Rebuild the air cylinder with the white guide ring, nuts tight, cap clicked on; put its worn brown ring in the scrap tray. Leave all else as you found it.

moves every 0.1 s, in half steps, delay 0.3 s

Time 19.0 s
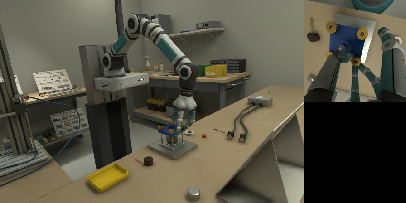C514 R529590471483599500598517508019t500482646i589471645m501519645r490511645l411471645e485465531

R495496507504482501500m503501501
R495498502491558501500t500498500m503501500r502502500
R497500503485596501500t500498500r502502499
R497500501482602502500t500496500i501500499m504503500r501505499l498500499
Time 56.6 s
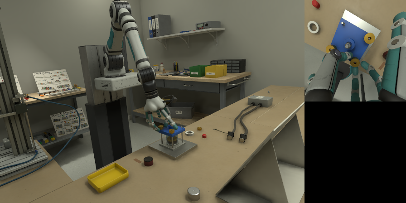C514 R503590473518598499403517482031t500476646i613463629m514519647r486519647l387463629e463449531

R497498501518602498500t500505500m497496500r503495500
R499498502518598498500
R499498502511566500500t500505500m497496500r504495499
R497498501504526500500t500505500m498498500r504495499
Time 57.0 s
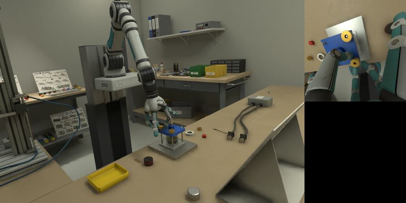C514 R503590473517598499413516547031t500476646i613463629m514519647r486519647l387463629e463449531

Rt500501499m499499499r501498499
R500498500500500500500t500504497i498501502m497497497r502496497l501501501
Rt500507496i494502505m495494496r504493496l504502504
Rt500508495m494493496r505492495l506502505
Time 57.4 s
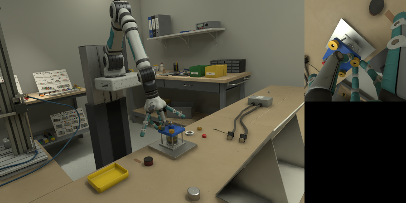C514 R503590473517598499454509588022t500481647i613463629m512515647r489516647l387463629e463449531

R497498501500498500500t500508496i494502505l506502505
R497498501494466500500i494502505l506502505
R497498501487424501500i494502505l506502505
R497496501482404502500i494502504m496494496l506502505
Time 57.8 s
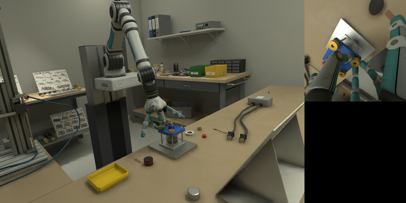C514 R503590473517598499455509589020t500482646i609465633m511515646r490515647l391465632e463449531

R499498502481400499500i494502504m497494497r506494496l506502504
R499498502481398499500i493502504l503501502
R499498502482398502500i493502504
R500498500482398502500i493502504r505495497l502500501
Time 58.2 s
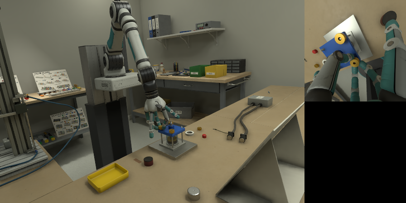C514 R503590473517599499420514558020t500482646i602467638m510515646r489514646l398467638e463449531

R498498499483398500500i493502504
R497498501481398499500
R499498502481398499500l503501501
R499498502483398500500
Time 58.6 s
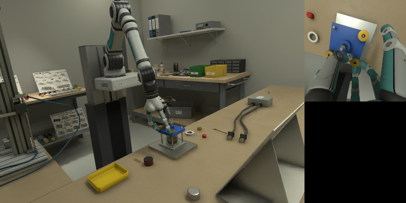C514 R503590473517599499403516484020t500482646i594469643m511515646r490514646l401468641e463449531

R497498501482398502500l503501502
R497498501480398501500l505502502
R499498502481398499500
R497498501483398500500
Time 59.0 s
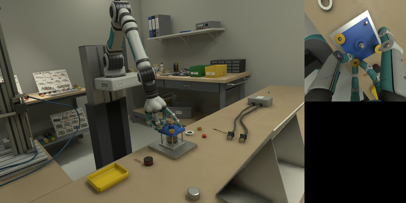C514 R503590473517598499442510419020t500482646i589471645m511515647r489515646l405469642e463449531

R497498501482400502500
R498498499482400502500
R498498499481398499500m495493495r504493496
R498498499481398499500
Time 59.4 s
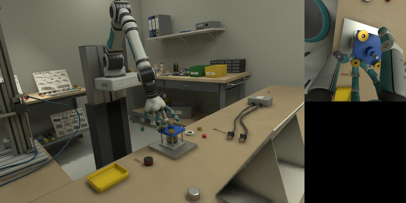C514 R503590473518598499515497401020t500483646i589471645m511515647r490515647l410471645e463449531

R500498500480398501500
R500498500480398501500
R500496500483398500500
R498496499483398500500
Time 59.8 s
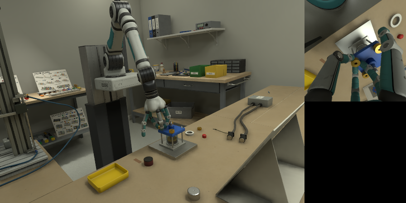C514 R503590473518598499579486440020t500483645i589471645m511516647r489515647l410471645e463449531

R498498499481398499500
R499498502481398499500
R499498502480398501500t500503499m498496498r503496498
R499498502480398501500t500501500m500500501r501500500
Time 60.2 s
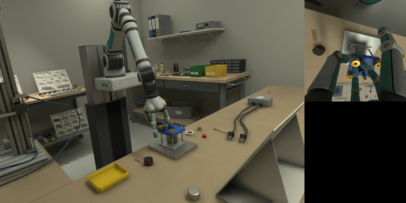C514 R503590473517599500598483514020t500483645i589471645m511516647r489515647l410471645e463449531

R499498502487424500500t500499500m501501500r500501500
R497498501501500498500r500501500
R497500501513570499500t500499499m501501499r499501499
R499498502517598500500i502500499m501501500l498499499
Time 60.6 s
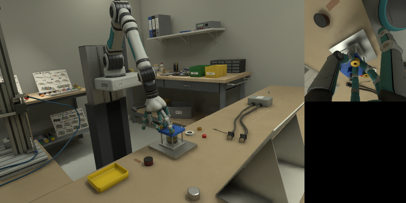C514 R503590473517599499560491580021t500482646i589471645m511516647r489516647l410471645e463449532

R499498502517602500500t500497499m502503500r497502499
R499498502518602498500t500497500r498502500
R497498501518602498500i503499498r498502500l497499499
R497498501518602498500t500499501i512496493m501500500l489497494
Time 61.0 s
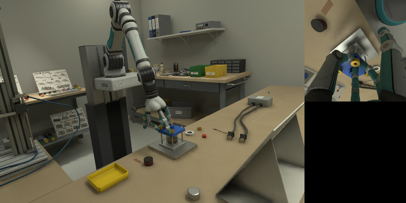C514 R503590473517599499581486556025t500481645i589471645m512517646r488517647l410471644e463449531

R499498502518602498500t500499501i513495492l487496492
R500500500518602498500t500499501i513496491l487496491
R498498499518602498500i511496491l489496492
R497498501518602498500i509497493r501500500l492497494
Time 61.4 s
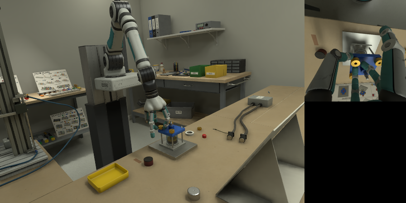C514 R503590473517598499597483482030t500478645i594470643m514519646r486519647l405469642e463449532

R499498502520602499500m500502501l495498496
R499500502520600499500
R498498499518600498500i501500499l499500499
R497498501518602498500l499500499
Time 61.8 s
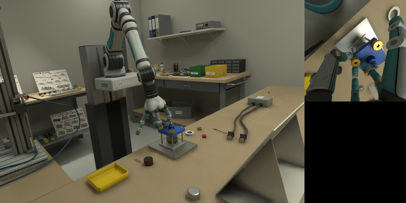C514 R503590473518598499556489418030t500477646i610464632m514518646r486519647l390464632e463449532

R497498501518602498500
R499498502517602500500l498499498
R499498502517602500500
R500498500518600498500
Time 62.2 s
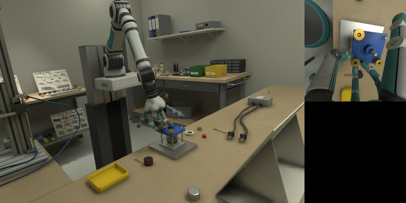C514 R503590473518598499483502402031t500477646i612464630m514519647r486519647l389464631e463449532

R497498501518600498500l499500499
R497498501518602498500
R497498501518602498500
R499498502518602498500
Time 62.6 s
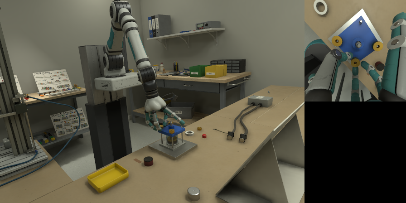C514 R503590473517599499425512435031t500477646i613464629m514519647r486519647l388463630e463449532

R499498502518602498500l498499498
R499498502518600498500t500501500m499498500r501499500l498499498
R498498499518600498500t500504500m497496500r503496500
R498500499519602501500t500505500m497495500
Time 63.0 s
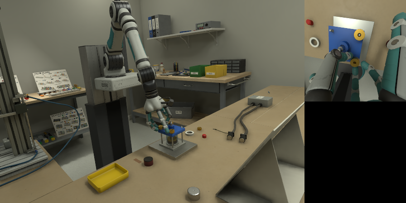C514 R503590473517598499402517507031t500477646i613464629m514519647r486519647l389464631e463449532

R497500501513576500500t500505500m496495500r503495500
R499498502504534500500t500505500m496495500r503495500
Rt500501499m498498499r501498499
Rt500505497i498501502m496496497r502496497l502501502
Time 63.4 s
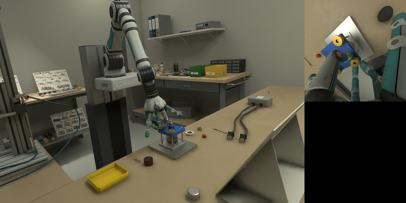C514 R503590473517598499442511581024t500480646i613464629m512516647r488517647l387463629e463449531

Rt500508495i494502505m494494495r503493495l505502505
R500498500496472500500t500509495m494494495r504493496l507502506
R499498502489430500500i494502505l507502506
R499496502483404500500i494502505l506502505
